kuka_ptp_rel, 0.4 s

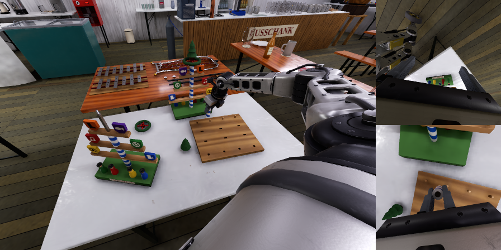R joints 60 69 -79 73 -97 51 4, 501 -497 118, 34 0 -94, 1 -100 0, 21. L joints 123 102 -122 126 -84 84 -49, 301 356 254, 7 -25 -97, 97 26 0, 110. Torso joints 456. Base. Head -38 45. Camera 104 -50 592, 56 -43 -71, -61 -79 0

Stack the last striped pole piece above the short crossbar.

R: PTP_REL {A1 6.59, A2 1.23, A3 -1.25, A4 15.36, A5 -4.92, A6 7.25, A7 7.84}
R: GRIP(0.1)
L: PTP_REL {A1 -0.07, A2 -0.02, A3 -0.11, A4 0.02, A5 -0.10, A6 -0.15, A7 0.02}
SET_torso({t1 0.8})
